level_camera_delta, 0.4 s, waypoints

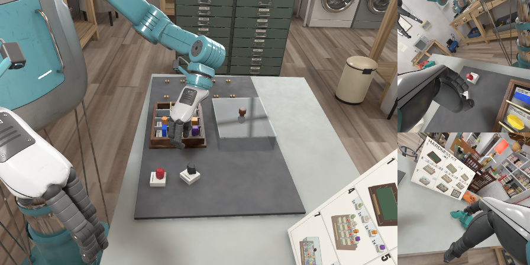R -151 289 207, 0 100 0, 85 0 -52, 96, tips 15 -12 123, 21 106 124, 4 106 125. L -31 491 604, -1 100 1, 40 0 92, 27, tips 15 -26 125, 21 -68 125, 4 -68 125. Base. Camera 584, 2 62 79, 100 -2 0

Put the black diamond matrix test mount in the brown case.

R500500500500500500500 L525519449499545499501t500500500i500501500m500500500 B500500500
